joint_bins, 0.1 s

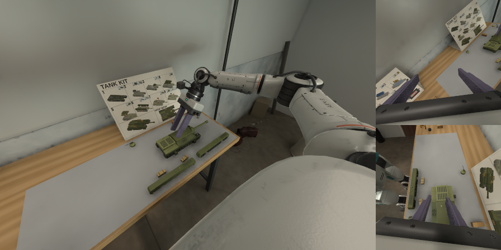R joints 84 59 -88 85 -61 74 -60, 500 -241 111, -1 56 -83, 98 -14 -11, 47. L joints 63 75 -21 128 -94 86 10, 466 295 352, 71 -23 -66, -50 -83 -25, 128. Torso joints 378. Base. Camera 138 -49 512, 61 -43 -67, -58 -81 0

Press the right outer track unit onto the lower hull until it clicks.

134 133 125 133 124 133 149 74 127 129 128 128 128 127 128 255 129 128 128 128
